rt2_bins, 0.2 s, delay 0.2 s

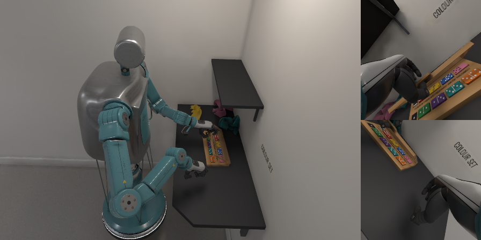R 402 -216 73, 0 0 -100, 97 25 0, 23, tips 16 21 106, 16 73 108, 6 44 74. L 504 67 94, 47 2 -88, -88 -5 -47, 9, tips 17 -30 107, 18 -64 108, 6 -44 74. Base. Camera 322 -902 961, 0 79 -61, 100 2 3

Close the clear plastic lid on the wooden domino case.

0 128 128 128 128 128 128 194 128 128 128 128 128 128 128 128 128 124 128 120 129 129 128 222 128 128 128 128 128 128 128 128 128 128 128 128
